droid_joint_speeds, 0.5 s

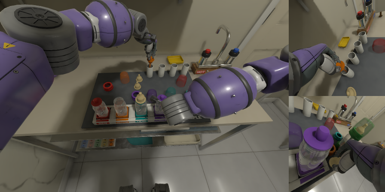R joints 115 36 -121 133 49 -101 153, 386 -167 40, 0 0 -100, 64 -77 0, 22, tips 15 29 123, 23 66 125, 6 66 124, -10 40 63. L joints 121 1 -110 42 104 -42 6, 698 -61 145, 1 0 -100, -82 58 -1, 7, tips 15 -37 123, 24 -61 126, 6 -57 124, -10 -41 63. Torso joints 415. Base. Head -3 53. Camera 167 -3 488, 61 -3 -80, -5 -100 0

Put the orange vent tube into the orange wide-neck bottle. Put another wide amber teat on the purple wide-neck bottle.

[0.56, 0.04, 0.32, 0.24, 0.46, 0.04, -0.55, 0.95, -0.003, -0.010, 0.005, 0.001, 0.002, 0.002, 0.000, 0.004, 0.002, 0.000, 0.002, -0.010, 0.31, 0.78, 0.15, 1.24, 0.06, -0.09, -0.31, 1.00, -0.002, 0.003, 0.003, 0.001, 0.001, 0.000, 0.002, -0.003, 0.003, 0.000, -0.001, -0.010, 0.001, 0.000, 0.000, 0.000, 0.00, 0.00]
